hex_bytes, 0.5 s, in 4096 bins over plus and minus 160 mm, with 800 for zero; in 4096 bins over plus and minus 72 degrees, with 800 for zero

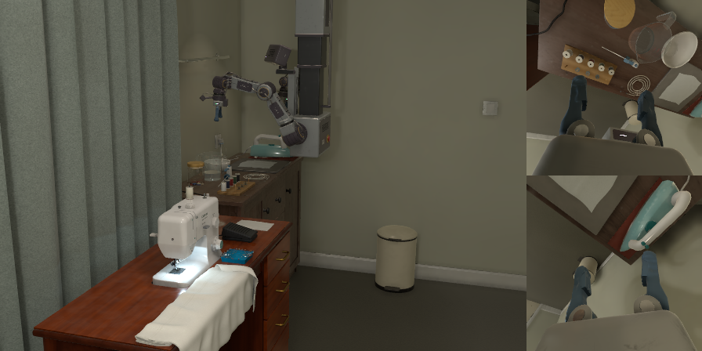R 116 457 3793, -9 100 1, -60 -6 80, 72. L -230 414 3152, -7 99 9, 14 -8 99, 72. Base. Camera 776, 0 22 97, 100 0 0

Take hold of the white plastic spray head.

8008008008008008000008008008008008008000007EDD02778
